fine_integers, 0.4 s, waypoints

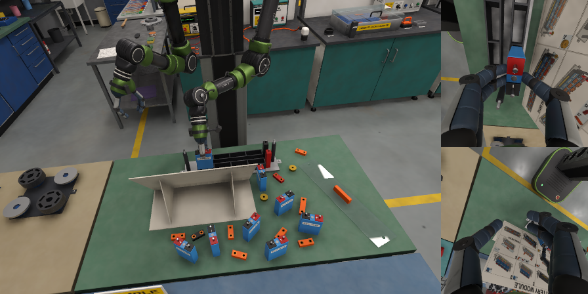R 339 -401 308, 0 0 -100, -62 79 0, 41, tips 0 -29 145, 12 29 146, -12 29 146. L 446 -136 144, -2 -1 -100, 100 2 -2, 19, tips 0 18 144, 12 -18 146, -12 -19 146. Base. Camera 1183 -60 859, -73 0 -69, 7 100 -7
33936,-40120,30763,-10236,29675,-12,4058,0,-2911,14539,1152,2856,14643,-1151,2857,14643,44559,-13561,14385,-21889,-22426,351,1945,0,1813,14418,1151,-1832,14622,-1152,-1852,14626,0,0,0

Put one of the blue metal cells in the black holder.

33998,-40032,30733,-10241,29656,9,4098,0,-2937,14544,1151,2855,14690,-1151,2855,14690,44531,-13535,13652,-21890,-22426,358,476,0,-956,12970,1152,561,13525,-1152,541,13624,0,0,0
